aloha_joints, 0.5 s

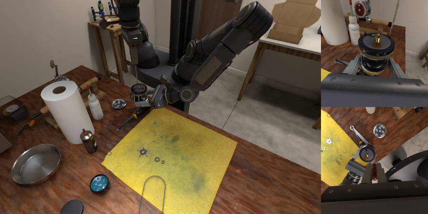R joints -41 35 9 74 -18 88 -94, 397 70 248, 0 0 -100, -55 -83 0, 11. L joints 42 34 27 125 65 41 27, 412 99 73, 30 -89 -34, -95 -32 0, 69. Torso joints 529. Base. Camera 863 514 594, -60 -41 -69, -56 83 0
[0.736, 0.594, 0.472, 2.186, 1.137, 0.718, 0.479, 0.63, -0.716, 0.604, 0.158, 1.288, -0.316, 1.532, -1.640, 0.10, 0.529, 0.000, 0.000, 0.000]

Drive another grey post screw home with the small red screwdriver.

[0.737, 0.593, 0.472, 2.186, 1.137, 0.720, 0.479, 0.54, -0.590, 0.632, 0.381, 1.283, -0.427, 1.563, -2.734, 0.00, 0.529, 0.000, 0.000, 0.000]
